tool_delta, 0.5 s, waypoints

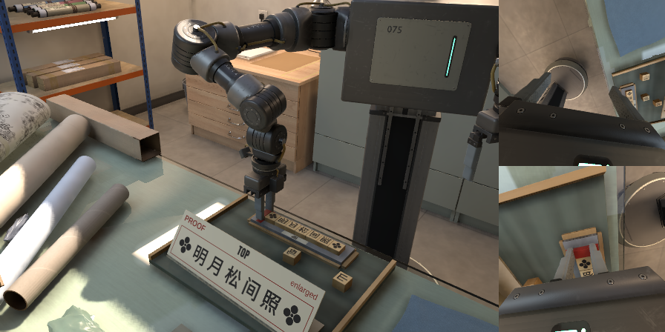R 39 635 933, 0 100 0, 64 0 77, 28. L 485 423 769, 0 100 0, -96 0 -28, 110. Camera 678, 0 48 88, 100 0 0

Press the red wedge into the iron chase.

R500500508501500501491 L500501500
